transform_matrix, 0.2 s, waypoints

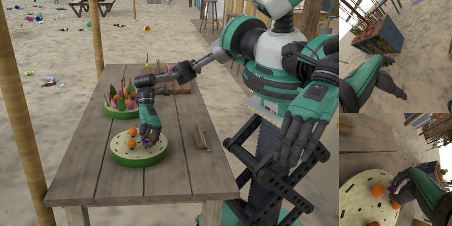R 513 -88 44, 35 -2 -94, -18 98 -9, 22, tips 15 26 125, 24 63 125, 6 63 125, -10 40 63, -21 39 57. L 349 401 281, -1 0 -100, -94 -34 0, 96, tips 15 12 123, 21 -106 124, 4 -106 125, -13 -107 122, -28 -104 102. Base. Camera 790 762 612, -35 -82 -45, -92 40 0
right matrix: -0.921 -0.179 0.347 0.513 -0.199 0.980 -0.024 -0.088 -0.336 -0.091 -0.938 0.044; gripper: 0.022; thumb: 0.015 0.026 0.125; index: 0.024 0.063 0.125; middle: 0.006 0.063 0.125; ring: -0.010 0.040 0.063; little: -0.021 0.039 0.057
left matrix: 0.345 -0.939 -0.005 0.349 -0.939 -0.345 0.004 0.401 -0.005 0.004 -1.000 0.281; gripper: 0.096; thumb: 0.015 0.012 0.123; index: 0.021 -0.106 0.124; middle: 0.004 -0.106 0.125; ring: -0.013 -0.107 0.122; little: -0.028 -0.104 0.102
base: 0.000 0.000 0.000

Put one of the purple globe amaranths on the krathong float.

right matrix: -0.920 -0.179 0.348 0.512 -0.199 0.980 -0.024 -0.089 -0.336 -0.092 -0.937 0.037; gripper: 0.008; thumb: 0.015 0.029 0.124; index: 0.023 0.061 0.125; middle: 0.006 0.062 0.124; ring: -0.010 0.040 0.064
left matrix: 0.345 -0.939 -0.005 0.349 -0.939 -0.345 0.004 0.401 -0.006 0.004 -1.000 0.281
